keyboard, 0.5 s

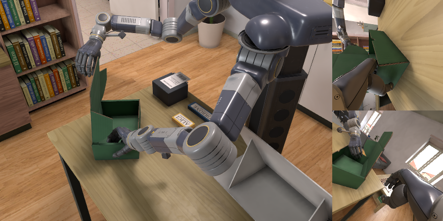R -321 750 1115, -16 89 -43, -23 -45 -86, 26, tips 15 26 124, 21 68 125, 4 67 125, -12 68 121, -28 70 109. L -189 863 782, -67 74 -4, 4 -3 -100, 15, tips 15 -32 124, 21 -61 125, 4 -61 126, -12 -62 122, -28 -64 109. Base. Camera 903, -1 65 76, 100 1 0

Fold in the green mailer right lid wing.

L> a5 f7 q2 x2 thumb -1 3 0 index 0 -1 0 middle 0 7 0 ring 0 2 -1 little 0 8 0
